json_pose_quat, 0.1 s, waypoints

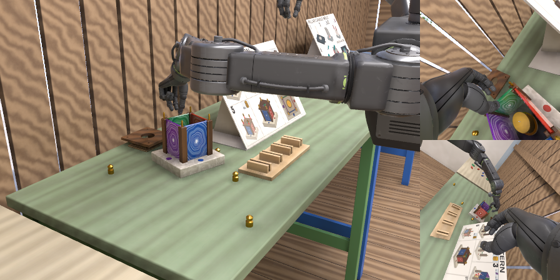R 422 -319 383, 0 0 -100, 45 89 0, 21, tips 12 23 104, 20 56 105, 6 56 105, -8 33 55, -18 33 50. L 638 -6 150, 4 0 -100, -88 47 -3, 21, tips 13 -23 105, 20 -56 106, 5 -56 105, -8 -34 55, -18 -32 50. Base. Camera 30 973 502, 43 -83 -36, -89 -46 -1
{"right": {"position": [0.422, -0.319, 0.383], "rotation": [0.000, 0.233, 0.973, 0.000], "gripper": 0.021, "thumb": [0.012, 0.023, 0.104], "index": [0.020, 0.056, 0.105], "middle": [0.006, 0.056, 0.105], "ring": [-0.008, 0.033, 0.055], "little": [-0.018, 0.033, 0.050]}, "left": {"position": [0.638, -0.006, 0.150], "rotation": [0.015, -0.515, 0.857, -0.009], "gripper": 0.021, "thumb": [0.013, -0.023, 0.105], "index": [0.020, -0.056, 0.106], "middle": [0.005, -0.056, 0.105], "ring": [-0.008, -0.034, 0.055], "little": [-0.018, -0.032, 0.050]}, "base": [0.000, 0.000, 0.000]}

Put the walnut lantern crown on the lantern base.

{"right": {"position": [0.423, -0.319, 0.383], "gripper": 0.022, "thumb": [0.012, 0.022, 0.104], "index": [0.020, 0.055, 0.105], "ring": [-0.008, 0.034, 0.054], "little": [-0.018, 0.033, 0.051]}, "left": {"position": [0.638, -0.006, 0.174], "little": [-0.017, -0.032, 0.049]}}
